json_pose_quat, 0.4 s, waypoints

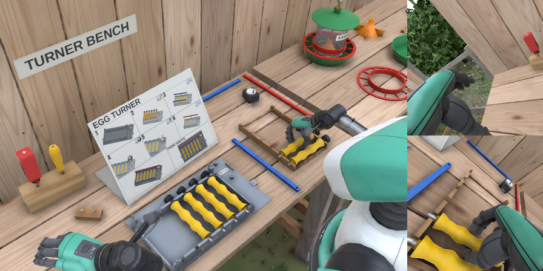R 329 -561 34, -1 0 -100, 94 -34 -1, 36, tips 15 21 125, 24 72 126, 6 72 126, -10 40 66, -21 39 60. L 536 303 321, 42 8 -90, -89 -15 -43, 96, tips 15 12 123, 21 -106 124, 4 -106 125, -13 -107 122, -28 -104 102. Base. Camera 81 558 1123, 36 -62 -70, -86 -51 1
{"right": {"position": [0.329, -0.561, 0.034], "rotation": [0.003, -0.817, -0.577, 0.004], "gripper": 0.036, "thumb": [0.015, 0.021, 0.125], "index": [0.024, 0.072, 0.126], "middle": [0.006, 0.072, 0.126], "ring": [-0.010, 0.040, 0.066], "little": [-0.021, 0.039, 0.060]}, "left": {"position": [0.536, 0.303, 0.321], "rotation": [0.172, -0.747, 0.627, -0.139], "gripper": 0.096, "thumb": [0.015, 0.012, 0.123], "index": [0.021, -0.106, 0.124], "middle": [0.004, -0.106, 0.125], "ring": [-0.013, -0.107, 0.122], "little": [-0.028, -0.104, 0.102]}, "base": [0.000, 0.000, 0.000]}

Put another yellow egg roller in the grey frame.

{"right": {"position": [0.330, -0.561, 0.030], "rotation": [0.000, -0.818, -0.575, 0.003], "thumb": [0.014, 0.021, 0.125]}, "left": {"position": [0.536, 0.302, 0.321], "rotation": [0.168, -0.748, 0.627, -0.136]}}
